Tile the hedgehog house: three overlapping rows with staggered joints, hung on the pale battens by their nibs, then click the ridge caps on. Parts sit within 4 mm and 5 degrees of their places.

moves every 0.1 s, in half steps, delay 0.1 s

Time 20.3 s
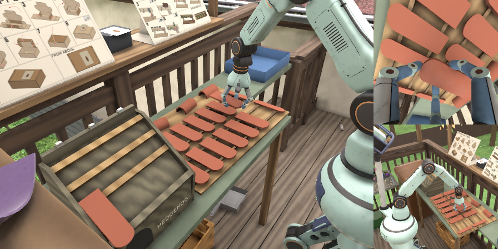C535 R544654514493600507425491566062t500462646i535519646m466519646e577531457

R469472399504500505500
R469472399504500505500
R469472399503498507500
R469472399503498507500t500512497i479491493m521492493
R469472399504498505500
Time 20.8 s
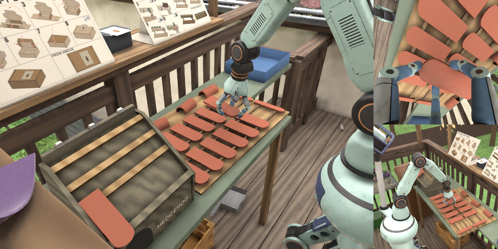C535 R535647486488599511425484564062t500462646i535519646m466519646e578519439

R469472399504498505500
R467472398503498507500
R469472399503498507500
R468472401506498506500
R469472399506500506500
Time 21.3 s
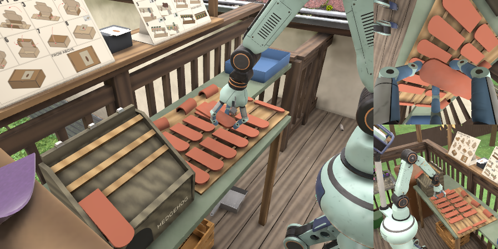C535 R527639459482597515425477562062t500462646i535520646m466519646e583511422

R467472398503500507500
R467472398503498507500
R464472399504498505500
R460476401504500505500
R455482402503500507500
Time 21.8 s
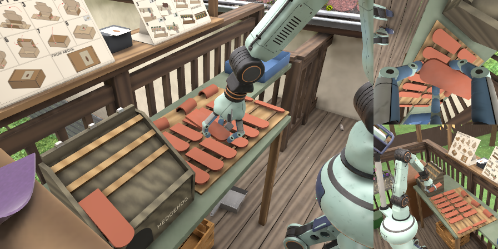C535 R517632432477595520426470560062t500462646i535520646m466519646e589507412

R448486405
R442488408501498503500
R435494413501498503500
R430498417501500503500i478492493m521492493
R428500420501500503500
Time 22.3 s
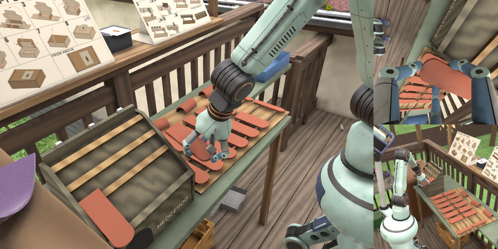C535 R501629407474594522426466559062t500462646i535520646m466519646e581509405

R428502420
R427502419501498503500
R425500421
R425500421501500503500m522493493
R427502419
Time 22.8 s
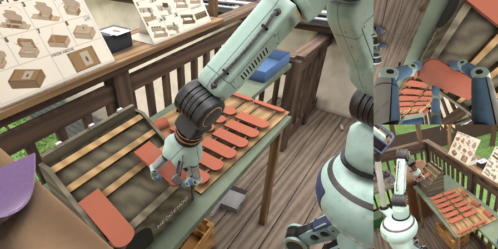C535 R481629385473594523427465558062t500462646i534520646m466519646e566518396

R428506420501498503500
R432510425501498503500
R451522448
R473528472
R489520491
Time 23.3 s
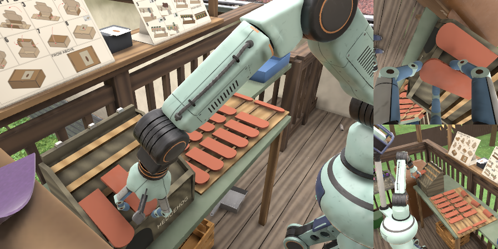C535 R465633367473593524427464558062t500462646i535520646m467520646e552531384

hold
hold
hold
hold
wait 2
R496508502501500503500
